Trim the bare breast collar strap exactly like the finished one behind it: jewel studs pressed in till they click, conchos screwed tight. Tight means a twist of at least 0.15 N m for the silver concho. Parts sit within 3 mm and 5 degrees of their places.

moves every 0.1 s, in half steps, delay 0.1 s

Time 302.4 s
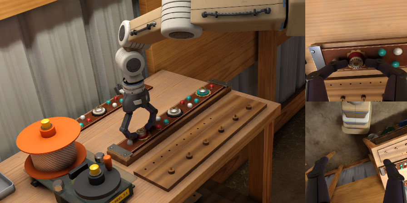C529 R617603542500600500408500462126t500426646i500574647e673524548 L473670505501600500554500584034t500526630i500475630e510574471

L504496499500380503500
L504496499500380500500
L506496497500378500500
L507496499500380500500
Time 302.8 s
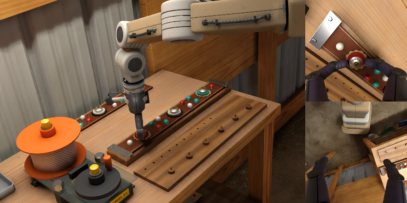C529 R617603542500600500408500462126t500426646i500574647e673524548 L473670505500600500472500596034t500526630i500475630e510577471

L506496497500378500500
L504496499500380500500
L504496499500380500500
L504496499499378501500
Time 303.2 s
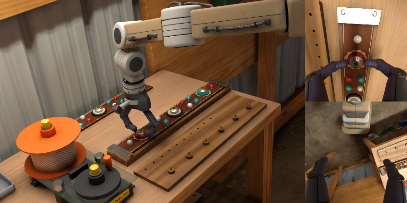C529 R617603542500600500408500462126t500426646i500574647e673524548 L473670505500600500409500542034t500526630i500475630e510580471

L506496497499378501500
L506496500500380500500
L504496499500378500500e505504509
L504496499500378500500
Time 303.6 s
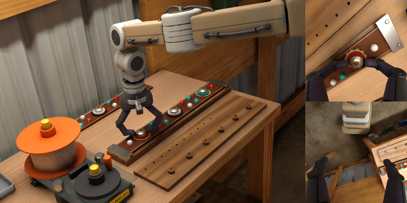C529 R617603542500600500408500462126t500426646i500574647e673524548 L473670505500600500408500460034t500526630i500475630e510581471

L504496499500376500500e504500507
L504496499500378500500
L504496499499380501500e504500507
L506496497500378500500
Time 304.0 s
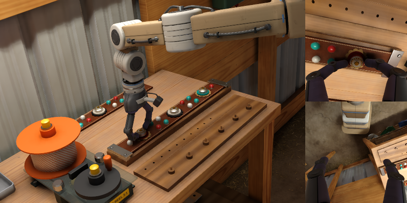C529 R617603542500600500408500462126t500426646i500574647e673524548 L473670505500600500471500404034t500526630i500475630e510581472

L506496497501380501500e498500504
L504496496501380501500
L504496499500380500500e505502512
L504498496500380500500
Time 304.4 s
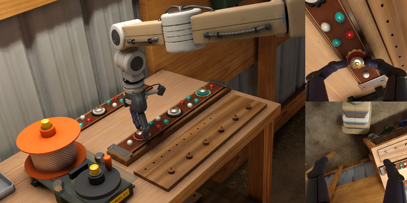C529 R617603542500600500408500462126t500426646i500574647e673524548 L473670505500600500553500415034t500526630i500475630e510582471

L504494499500380500500e503498506
L504496496500378500500t500494500i500505501
L503496497500376500500
L504498496499384501500i500505500
